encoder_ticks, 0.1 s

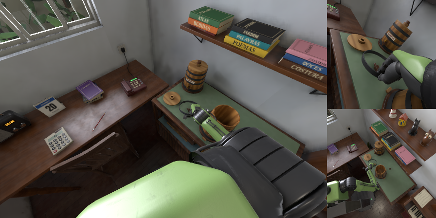R joints -18 34 109 -59 53, 401 -377 880, 8 -4 -100, 84 -54 9, 0, tips 13 41 124, 24 50 126, 6 53 125, -10 43 56. Torso joints 835. Base. Camera 114 -29 1577, 50 -22 -84, -41 -91 0
1841,2438,3288,1379,2654,0,13,41,124,24,50,126,6,53,125,-10,43,56,835,0,0,2048

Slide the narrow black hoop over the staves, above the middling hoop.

1842,2436,3277,1391,2652,0,22,81,99,17,28,114,5,33,112,-10,42,57,863,0,0,2048
